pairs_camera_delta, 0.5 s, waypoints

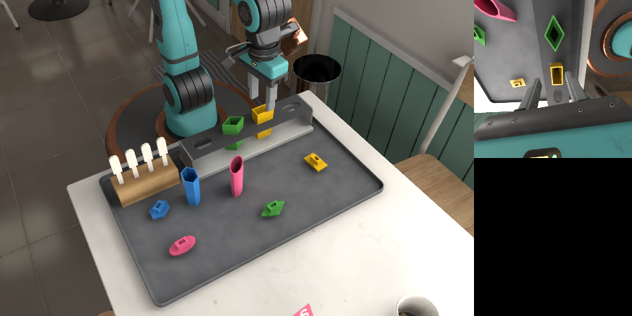R 57 -135 980, 2 69 73, -62 -56 55, 47. Camera 770, -2 -68 -73

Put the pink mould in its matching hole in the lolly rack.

position x=-37 y=+62 z=-75 rotation rx=-0.3 ry=-17.0 rz=-17.9
